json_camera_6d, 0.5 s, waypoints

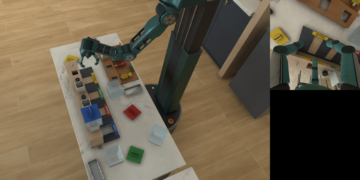R -310 -188 1516, -6 55 83, 30 81 -51, 75, tips 0 -46 153, 40 23 153, -40 23 153. Base. Camera 1347, 6 -55 -83
{"arm": {"position": [-0.310, -0.188, 1.516], "rotation": [0.952, -0.215, 0.217, 0.299, 0.805, -0.512], "gripper": 0.075, "thumb": [0.000, -0.046, 0.153], "index": [0.040, 0.023, 0.153], "middle": [-0.040, 0.023, 0.153]}, "base": [0.000, 0.000, 0.000]}

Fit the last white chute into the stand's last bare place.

{"arm": {"position": [-0.231, -0.312, 1.661], "rotation": [0.918, -0.295, 0.264, 0.391, 0.784, -0.483], "gripper": 0.075, "thumb": [0.000, -0.046, 0.153], "index": [0.040, 0.023, 0.153], "middle": [-0.040, 0.023, 0.153]}, "base": [0.000, 0.000, 0.000]}
